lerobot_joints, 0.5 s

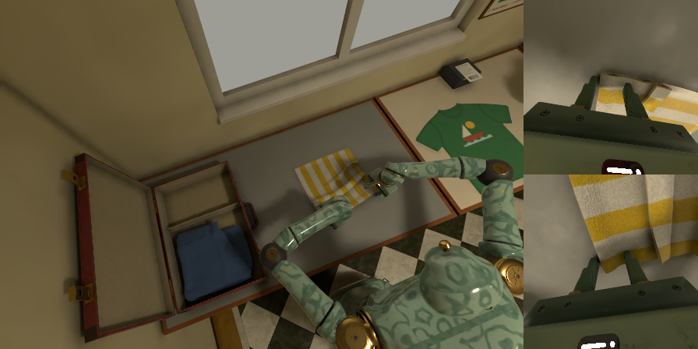R joints 121 36 -112 105 -112 84 -60, 558 -157 16, 7 1 -100, 97 22 8, 44. L joints 102 29 -88 111 115 -111 35, 510 90 16, 8 1 -100, 99 14 8, 44. Torso joints 142. Base. Camera 324 379 1110, 41 -8 -91, -34 -94 -7
{"right_j1.pos": 121.3, "right_j2.pos": 35.7, "right_j3.pos": -111.7, "right_j4.pos": 104.5, "right_j5.pos": -112.1, "right_j6.pos": 84.3, "right_j7.pos": -59.6, "right_grip.pos": 40, "left_j1.pos": 102.0, "left_j2.pos": 29.4, "left_j3.pos": -87.7, "left_j4.pos": 111.1, "left_j5.pos": 114.5, "left_j6.pos": -110.5, "left_j7.pos": 35.0, "left_grip.pos": 40, "t1.pos": 141.6, "forward.pos": 0.0, "left.pos": 0.0, "turn_left.pos": 0.0}

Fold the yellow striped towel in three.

{"right_j1.pos": 120.9, "right_j2.pos": 35.1, "right_j3.pos": -111.6, "right_j4.pos": 103.1, "right_j5.pos": -111.4, "right_j6.pos": 84.4, "right_j7.pos": -60.6, "right_grip.pos": 0, "left_j1.pos": 101.9, "left_j2.pos": 29.0, "left_j3.pos": -87.7, "left_j4.pos": 109.8, "left_j5.pos": 114.8, "left_j6.pos": -110.7, "left_j7.pos": 34.2, "left_grip.pos": 0, "t1.pos": 141.0, "forward.pos": -0.1, "left.pos": -0.1, "turn_left.pos": 0.0}
